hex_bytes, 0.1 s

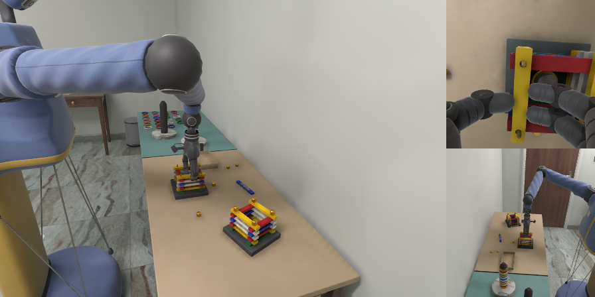R -110 553 953, 0 100 0, -33 0 94, 14, tips 0 -19 158, 15 18 160, -15 18 159. Base. Camera 644, 2 40 92, 100 -5 0

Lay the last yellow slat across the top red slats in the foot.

800800800800800800E328007F280280080F80280080E802800800800
